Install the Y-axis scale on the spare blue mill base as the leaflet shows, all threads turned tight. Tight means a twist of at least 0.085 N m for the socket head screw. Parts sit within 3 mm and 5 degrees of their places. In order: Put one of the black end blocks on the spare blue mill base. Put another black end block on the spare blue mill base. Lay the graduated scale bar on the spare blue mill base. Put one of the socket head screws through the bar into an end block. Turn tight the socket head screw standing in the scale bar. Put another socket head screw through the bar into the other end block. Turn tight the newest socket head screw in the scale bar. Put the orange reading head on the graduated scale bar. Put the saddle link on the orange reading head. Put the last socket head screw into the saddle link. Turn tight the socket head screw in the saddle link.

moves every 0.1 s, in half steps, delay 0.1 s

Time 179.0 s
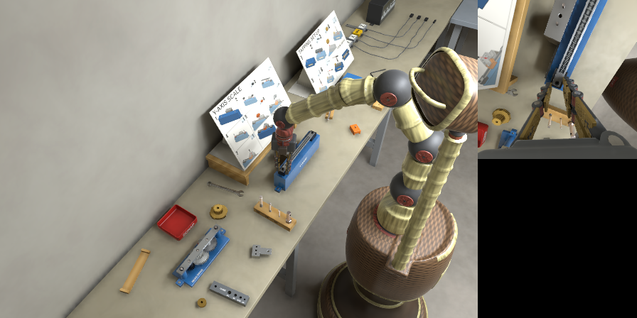C549 R526836536500600500600500505026e602706497

R504498502500468500500
hold
hold
hold
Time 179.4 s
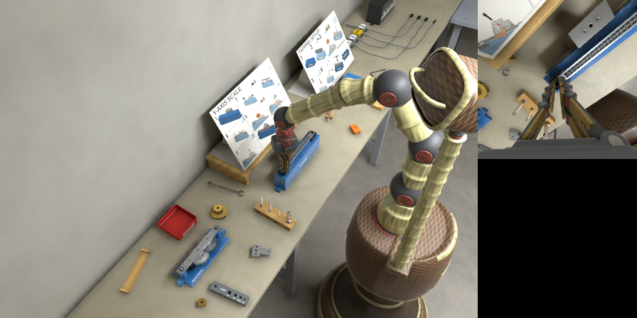C549 R527837536500600500596500529008e602706497

hold
hold
R500496500500548500500
R498496500500596502500
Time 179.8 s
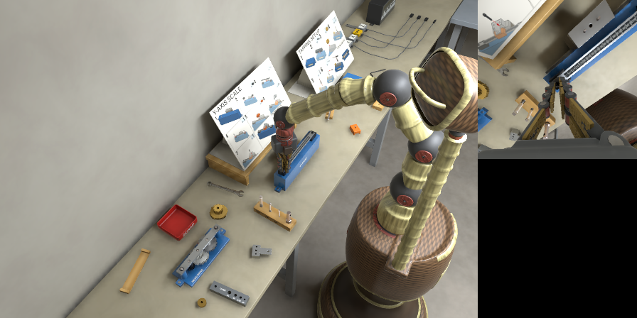C549 R527837536500600500596500528008e602706497

R496496502500624502500
R496496502500626502500
R496496504500626502500
R497496506500626502500
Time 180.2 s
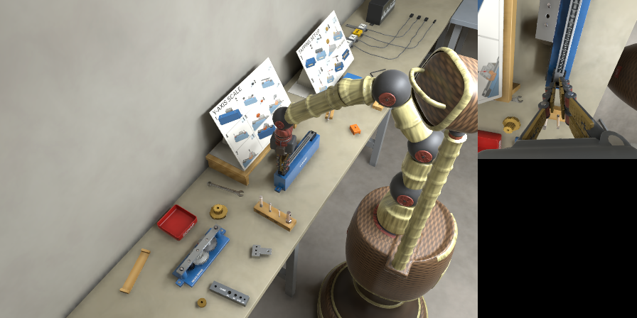C549 R525837536500600500590500456007e602706497

R497496506498626502500
R499496508498626502500
R501498508500626502500
R503498508500626502500
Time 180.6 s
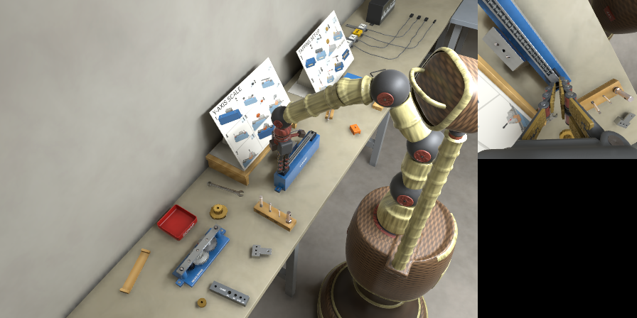C549 R525837537501600500524500403007e601706498

R503498508500626502500
R505498507500626502500
R505498507500626502500
R508498505500626502500
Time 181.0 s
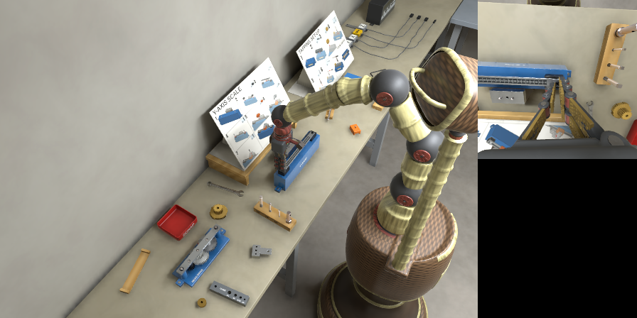C549 R525837538501600500441500419007e600707498

R508498505500626502500
R510498503500626502500
R510498501500626502500
R510498501500626502500
